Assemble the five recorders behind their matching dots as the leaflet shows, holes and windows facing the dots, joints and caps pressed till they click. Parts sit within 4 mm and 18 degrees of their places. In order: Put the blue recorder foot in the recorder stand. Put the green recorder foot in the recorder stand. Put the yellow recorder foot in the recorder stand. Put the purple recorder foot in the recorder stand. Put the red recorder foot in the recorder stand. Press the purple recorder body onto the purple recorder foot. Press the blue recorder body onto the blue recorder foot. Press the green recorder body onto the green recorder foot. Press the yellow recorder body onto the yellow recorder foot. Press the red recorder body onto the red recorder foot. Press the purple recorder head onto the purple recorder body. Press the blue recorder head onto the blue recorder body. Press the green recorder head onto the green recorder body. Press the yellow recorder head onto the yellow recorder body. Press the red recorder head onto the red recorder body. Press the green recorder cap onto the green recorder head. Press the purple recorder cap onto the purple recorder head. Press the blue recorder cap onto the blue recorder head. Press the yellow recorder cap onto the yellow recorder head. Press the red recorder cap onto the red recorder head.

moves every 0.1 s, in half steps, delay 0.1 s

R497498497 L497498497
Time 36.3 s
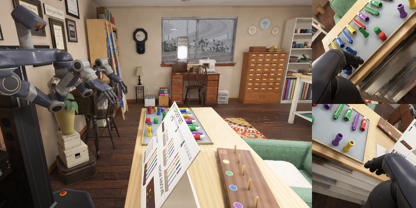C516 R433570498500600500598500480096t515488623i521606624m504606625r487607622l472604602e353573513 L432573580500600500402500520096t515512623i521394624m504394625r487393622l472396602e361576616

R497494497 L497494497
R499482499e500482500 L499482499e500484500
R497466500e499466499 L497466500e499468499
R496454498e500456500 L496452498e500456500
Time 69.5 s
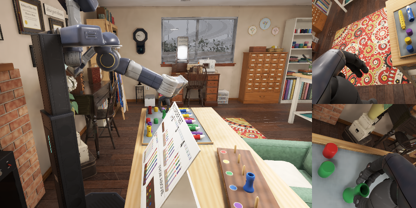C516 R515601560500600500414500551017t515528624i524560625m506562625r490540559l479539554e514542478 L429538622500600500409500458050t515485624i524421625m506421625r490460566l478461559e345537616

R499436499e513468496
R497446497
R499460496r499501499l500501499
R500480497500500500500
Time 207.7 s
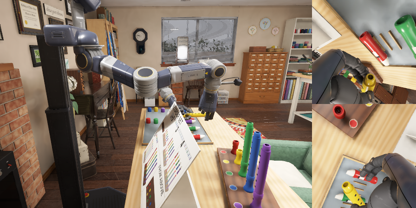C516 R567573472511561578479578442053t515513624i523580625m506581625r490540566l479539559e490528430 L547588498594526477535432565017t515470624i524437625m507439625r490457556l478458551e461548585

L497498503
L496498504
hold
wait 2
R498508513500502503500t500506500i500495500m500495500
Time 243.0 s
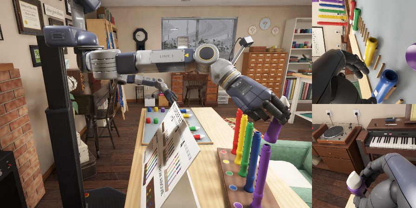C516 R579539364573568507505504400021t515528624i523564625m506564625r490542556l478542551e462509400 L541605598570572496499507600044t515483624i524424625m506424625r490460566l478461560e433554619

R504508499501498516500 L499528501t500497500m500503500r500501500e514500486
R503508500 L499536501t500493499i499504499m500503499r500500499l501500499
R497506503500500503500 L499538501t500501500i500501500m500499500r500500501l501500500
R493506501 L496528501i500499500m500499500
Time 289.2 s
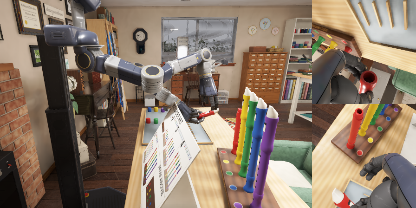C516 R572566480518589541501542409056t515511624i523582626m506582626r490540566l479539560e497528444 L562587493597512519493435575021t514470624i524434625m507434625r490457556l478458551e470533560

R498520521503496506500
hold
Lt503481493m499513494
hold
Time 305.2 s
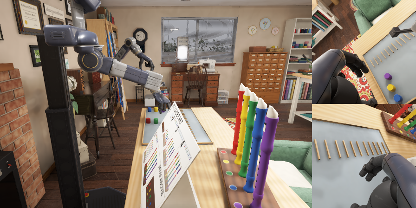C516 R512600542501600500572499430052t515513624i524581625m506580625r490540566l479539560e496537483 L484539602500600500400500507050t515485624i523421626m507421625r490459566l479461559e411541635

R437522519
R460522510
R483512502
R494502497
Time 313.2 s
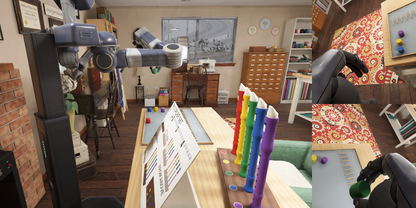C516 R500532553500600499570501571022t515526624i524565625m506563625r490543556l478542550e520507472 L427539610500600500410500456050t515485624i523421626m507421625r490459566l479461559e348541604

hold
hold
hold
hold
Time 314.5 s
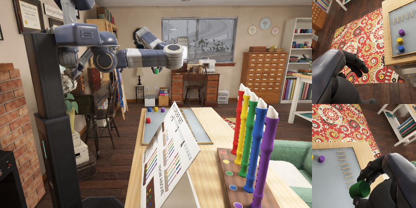C516 R504532550500600499573501568022t515526624i524565625m506563626r490543556l478542550e521507469 L427539611500600500410500456050t515485624i523421626m507421625r490459566l479461559e347541603

R570500419501526499500e495510416
R571498410500530500500e490512415
R571498404500532500500e479492403
R568498404499530499500e472482399
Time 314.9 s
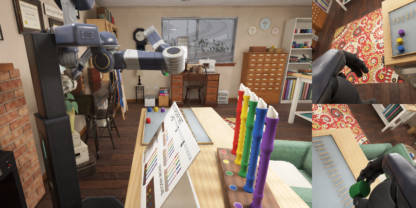C516 R519532532500600500586500552022t515526624i524565625m506563626r490543556l478542550e519510451 L427539610500600500410500456050t515485624i523421626m507421625r490459566l479461559e347541603

R567498402499530499500e468494412
R566498401499532499500e468512423
R563496401499532499500e466516430
R561494399500532497500e460510436
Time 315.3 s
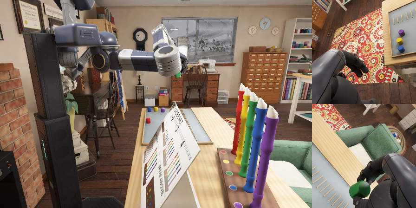C516 R534532510501600500595500530022t515526624i524565625m506563626r490543556l478542550e512509430 L427539610500600500410500456050t515485624i523421626m507421625r490459566l479461559e347541603

R559494397500532497500e460510441
R556494396499532499500e461506448
R556492396499530499500e463504455
R553492396499530499500e463502458
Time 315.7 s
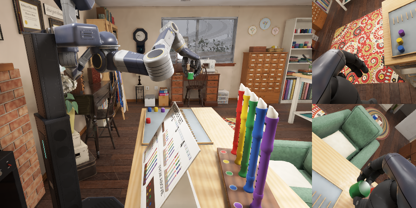C516 R547530487501600499600499506022t515526624i524565625m506563626r490543556l478542550e503512417 L427539610500600500410500456050t515485624i523421626m507421625r490459566l479461559e347541603

R552492395500532500500e465502464
R550490394499532499500e469498471
R547488393499532499500e471496473
R546488392499532499500e479506481
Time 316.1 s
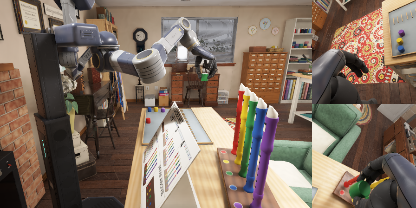C516 R559529464502600499598498482022t515526624i524565625m506563626r490543556l478542550e495512409 L427539610500600500410499456050t515485624i523421626m507421625r490459566l479461559e348541603

R546486392499532499500e487506490
R545484393499530499500e487494490
R543484392499530499500e487486490
R542484391497532497500e493484496
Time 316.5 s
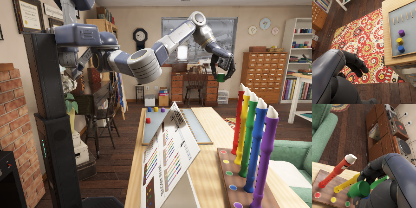C516 R569526440501600498591498460022t515526624i524565625m506563626r490543556l478542550e491512406 L427539610500600500410499456050t515485624i523421626m507421625r490459566l479461559e348541603

R540482392497532497500e501482501
R540482392500532497500e504480504
R539488402499528499500e513478510
R534496414499524499500e514482512
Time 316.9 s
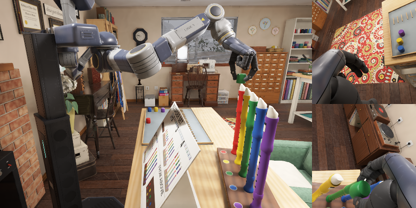C516 R579523415501600498579498439022t515526624i524565625m506563626r490543556l478542550e491508405 L427539610500600500410500456050t515485624i523421626m507421625r490459566l479461559e348541603

R524508438497518497500
R513522465
R506518486499502499500
R500506497
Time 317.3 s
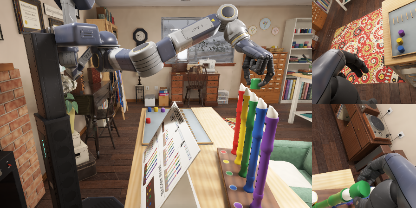C516 R584526403501600497572497431022t515526624i524565625m506563626r490543556l478542550e493506407 L427539610500600500410500456050t515485624i523421626m507421625r490459566l479461559e347541603

hold
hold
hold
hold
hold
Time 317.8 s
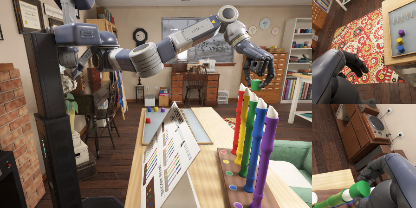C516 R584526403502600496572496431022t515526624i524565625m506563626r490543556l478542550e493507407 L427539610500600500410499456050t515485624i523421626m507421625r490459566l479461559e347541603

R494498503
hold
hold
hold
R497500497504502502500
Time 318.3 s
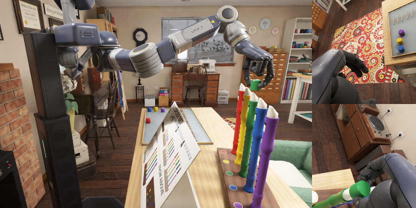C516 R584526404502600496572496431022t515526624i524565625m506563626r490543556l478542550e493507407 L427539610500600500410499456050t515485624i523421626m507421625r490459566l479461559e347541603

R499504496508502503500
R500512497
R499518499
R496522498
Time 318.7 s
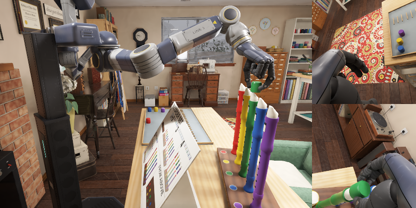C516 R584528403500600500571500430022t515526624i524565625m506563626r490543556l478542550e493508407 L427539610500600500410499456050t515485624i523421626m507421625r490459566l479461559e347541603

R494522500
R496520501
R497516500
R497508500
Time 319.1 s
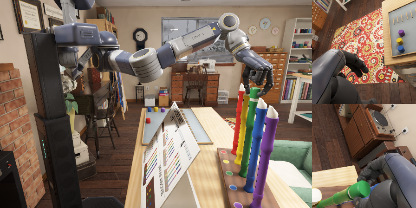C516 R584533403500600500571500430022t515526624i524565625m506563626r490543556l478542550e493511407 L427539610500600500410499456050t515485624i523421626m507421625r490459566l479461559e347541603

hold
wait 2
R496500498t504528490i498485495m500486494
R496504498t504530489m500485493
R497510500t504532488i497483494m499484493
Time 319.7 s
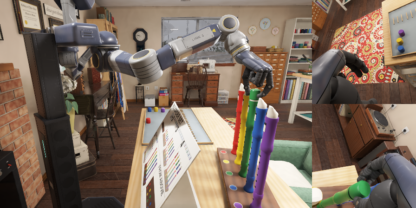C516 R584534403500600500571500430022t515526624i524564625m506563626r490543556l478542550e492512407 L427539610500600500410499456050t515485624i523421626m507421625r490459566l479461559e347541603

R497512500m499484493
R497514500
R497518500
R499520499
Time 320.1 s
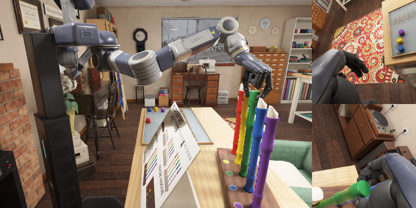C516 R584536403501600500571499430022t516527624i524564625m506562625r490543556l478542550e492513406 L427539610500600500410500456050t515485624i523421626m507421625r490459566l479461559e347541603

R500522497
hold
hold
R500514497
R499506496e499496499
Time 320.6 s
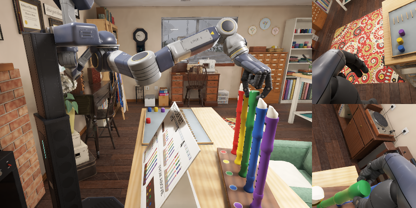C516 R584536404502600499572498430022t516526624i524564625m506562625r490543556l478542550e492514406 L427539611500600500410500456050t515485624i523421626m507421625r490459566l479461559e347541603

R500500497e499490499
R497494497
R496492498
R496488498t502524492i498486496m500488495
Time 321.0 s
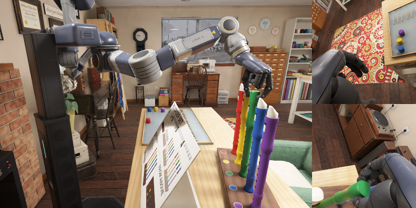C516 R584535403500600500571500430022t516526624i524564625m506562626r490543556l478542550e492512406 L427539610500600500410499456050t515485624i523421626m507421625r490459566l479461559e348541603

Rt501523493i498487496
hold
hold
hold
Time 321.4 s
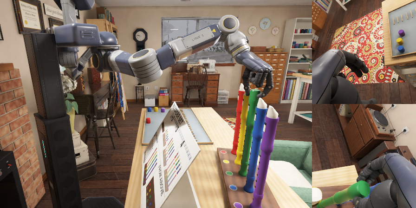C516 R584534403500600500571500430022t515526624i524564625m507563626r490543556l478542550e492512406 L427539610500600500410499456050t515485624i523421626m507421625r490459566l479461559e348541603

R497500500t501512497i499494498m500494498
R497504500t501500500i500501500m500499500
Rt500499500i500502500m500501500
R497496500t500498500i500503500m500503500
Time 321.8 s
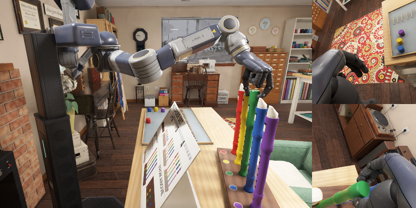C516 R584535403500600500571500430024t516524625i525565625m507563626r490543556l478542550e492512406 L427539610500600500410499456050t515485624i523421626m507421625r490459566l479461559e348541603

Rt500497500i500503500m500504500
R496490501t500494499i500507500m500509499r500499502l500499501
R496470501t500489499i499513500m500515499r500496504l501497503
R494450506t500492500r500499504l500499504
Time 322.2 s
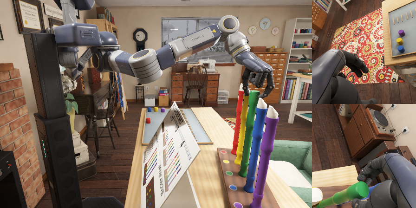C516 R584534403500600500571500430033t516520624i525570625m507568626r490543556l478542551e492512406 L427539610500600500410499456050t515485624i523421626m507421625r490459566l479461559e348541603

R485448534r500498504l500499503
R473458567500496500500t500499500r500500506l501499506e504482504
R463478597500486500500e499492499
R457498611500478500500e497508497
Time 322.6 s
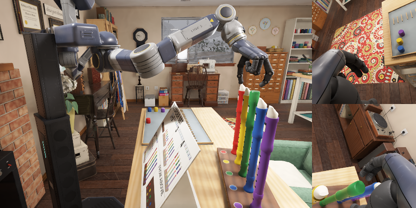C516 R582525411501600500572500431053t515513624i524580625m507581625r490540562l478539556e494507408 L427539610500600500410499456050t515485624i523421626m507421625r490459566l479461559e348541603

R455512615501474501500r500500502e506518503
R455518615501474501500t500501500e510522507
R457522617501474501500e514518512
R457526617501474501500e519520517
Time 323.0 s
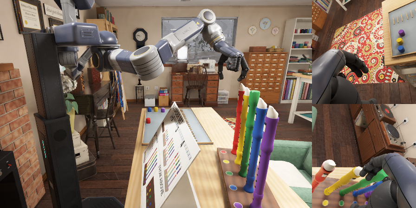C516 R573526436501600500584499445052t515513624i524581625m507581625r490540566l479539559e494510408 L427539610500600500410500456050t515485624i523421626m507421625r490459566l479461559e347541603

R457526617501474501500e522520520
R457530614501472501500e528516529
R457532614501472501500e529518530
R457534611501474501500e533518537
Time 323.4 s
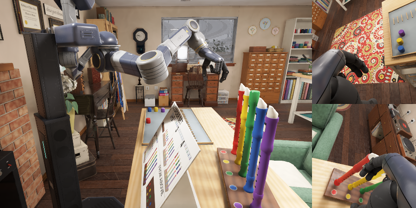C516 R564532462500600500593500463052t515514624i524581625m507581625r490540566l479539559e498514412 L427539610500600500410499456050t515485624i523421626m507421625r490459566l479461559e347541603

R458534612500474500500e536516543
R458534612500474500500e539514552
R458536612501474501500e538516557
R458538609501474501500e536516560
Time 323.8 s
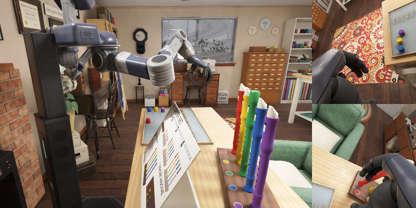C516 R555540487500600500598500482052t515514624i524581625m507581625r490540566l479539559e506517421 L427539610500600500410500456050t515485624i523421626m507421625r490459566l479461559e347541603

R458540609500474500500e534512562
R458540609501474499500e531514567
R460542608501474499500e528518576
R460542608501472501500e524518577
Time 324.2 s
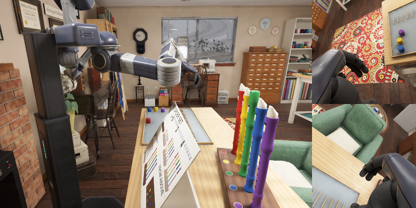C516 R546549512500600500600500502052t515514624i524581625m507581625r490540566l479539559e514520436 L427539610500600500410499456050t515485624i523421626m507421625r490459566l479461559e347541603

R460546608501474501500e520518578
R461546607501474499500e514518581
R460548605501474499500e510516579
R460548605500474500500
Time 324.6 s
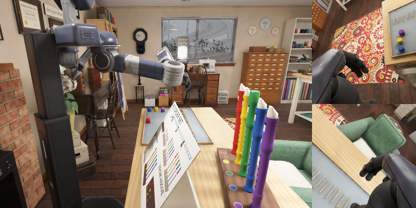C516 R538559536500600500597500523052t515514624i524581625m507581625r490540566l479539559e519524453 L427539610500600500410499456050t515485624i523421626m507421625r490459566l479461559e347541603

R461550604500474500500
R461552604503474500500e493520579
R463554602503474500500e488518578
R464556601501474499500e483518580
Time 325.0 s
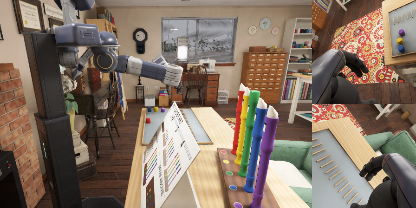C516 R530571560499600500591501542052t515514624i524581625m507581625r490540566l479539559e519528471 L427539611500600500410500456050t515485624i523421626m507421625r490459566l479461559e347541603

R463558600501474499500e476522579
R463560600503474500500e472520577
R465564597503474500500e466520577
R468568591501474499500e459522576
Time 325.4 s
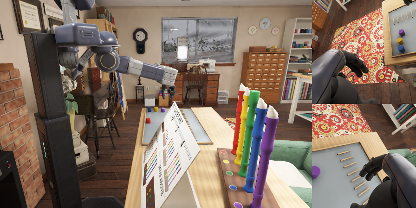C516 R522584583499600499581501559052t515514624i524581625m507581625r490540566l479539559e514532489 L427539611500600500410500456050t515485624i523421626m507421625r490459566l479461559e347541603

R473568579501480499500e456522567
R477564563503486500500e456522559
R486552541
R494538520
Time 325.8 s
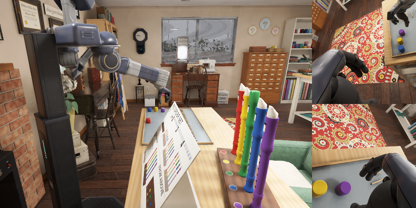C516 R515600602499600499570501571052t515514624i524581625m507581625r490540566l479539559e505536504 L427539611500600500410500456050t515485624i523421626m507421625r490459566l479461559e347541603

R500520506
hold
hold
hold
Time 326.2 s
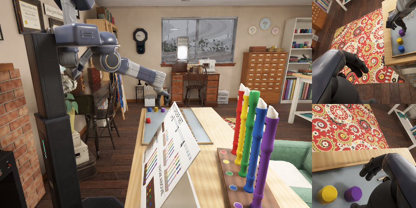C516 R514605605499600500570500571052t515514624i524581625m507581625r490540566l479539559e501538508 L427539611500600500410500456050t515485624i523421626m507421625r490459566l479461559e347541603

hold
hold
R502498493
hold
R503500494
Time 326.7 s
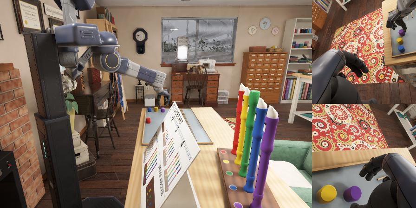C516 R515605604500600500570500571052t515514624i524581625m507581625r490540566l479539559e502538507 L427539611500600500410500456050t515485624i523421626m507421625r490459566l479461559e347541603

hold
R500498497
hold
R499504499t500505500i500495500m499495500
R499518499
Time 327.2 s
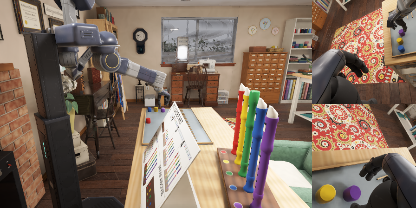C516 R515605604500600500570500571051t515514624i524580625m507581625r490540566l479539559e502539507 L427539611500600500410500456050t515485624i523421626m507421625r490459566l479461559e347541603

R500528497499498499500i500495500m500495500
R500530497t499504500i500495500m500495500
R499528496i500495500m500495500
R499520496t500503500i500495500m500495500
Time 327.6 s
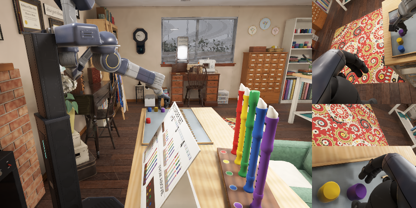C516 R515611604500600499569501572038t515520624i524573625m506573625r490540566l479539559e500541508 L427539611500600500410500456050t515485624i523421626m507421625r490459566l479461559e347541603

R500510497t500503500i500495500m500495500
R500504497t500504500i500495500m500495500
R500502497i500495500m500495500
Rt500504500i500495500m500495500
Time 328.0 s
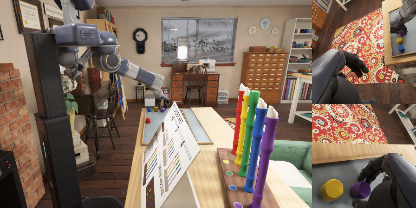C516 R515614604500600499570500572028t515523624i524567625m506567625r490540566l479539559e499542508 L427539611500600500410500456050t515485624i523421626m507421625r490459566l479461559e347541603

Rt500499500i500495500m500495500
Rt501507499i499497499m500498499r500500499
Rt502517496i499494498m500495497r500500497l500500498
R499498496t502525493i499492497m500492496l501500497
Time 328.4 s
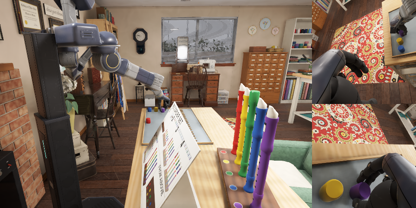C516 R515614604500600499570500572025t515524624i524564625m506564625r490540566l479539559e498542508 L427539611500600500410500456050t515485624i523421626m507421625r490459566l479461559e347541603

R500494497t502522493i499490496r500500497
R500488497t502522493i498488496m499489496r500500497l501501497
R500480497r500500497
R500466497r500500497l500500498e510482499
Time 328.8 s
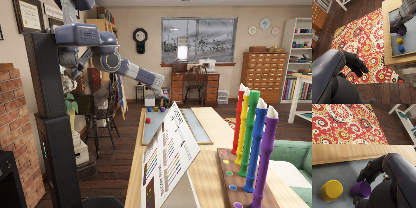C516 R515613604500600499569500572023t515526624i524564625m506565625r490540562l479539555e499542508 L427539611500600500410500456050t515485624i523421626m507421625r490459566l479461559e347541603

R500454497r500500497l500500498e514476497
R500446497e514476497
R500446497r500501497l500501498e511478497
R500456497e509482497
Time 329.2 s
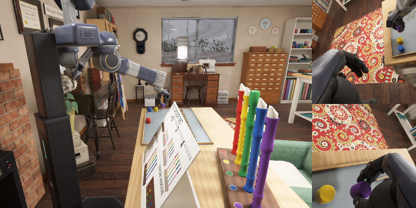C516 R515603604500600500570500572023t515526624i524564625m505565625r490540559l479540553e502538507 L427539611500600500410500456050t515485624i523421626m507421625r490459566l479461559e347541603

R499472496
R499488496
Rr499501499l500501499
hold
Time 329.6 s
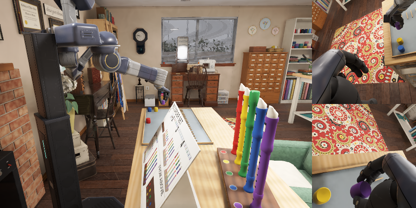C516 R515598604500600499570500572023t515526624i524564625m505565625r490542556l478541551e504535507 L427539611500600500410500456050t515485624i523421626m507421625r490459566l479461559e347541603

hold
R510490479500504500500
R521478455500508500500
R531470431503514500500
R539466413503520500500e540494432
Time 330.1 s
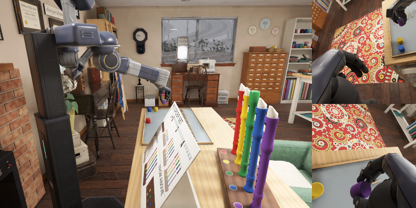C516 R518595598500600500573500569023t515527624i524564625m505565625r490542556l478541551e506535503 L427539611500600499410500456050t515485624i523421626m507421625r490459566l479461559e347541603

R545464399500526500500e537492423
R547460393499528501500e533488421
R543458392499528501500
R542458391499528501500
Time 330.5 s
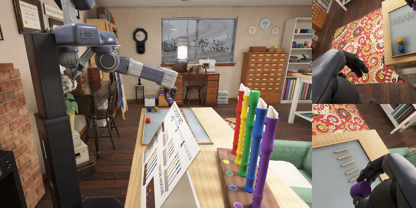C516 R528586576500600501585499553023t515527624i524564625m505565625r490542556l478541551e514534485 L427539610500600500410500456050t515485624i523421626m507421625r490459566l479461559e347541603

R542456391500528500500t501521494r500501499e514492417
R542456391500528500500e512482420
R540456389499528501500
R539456388499528501500
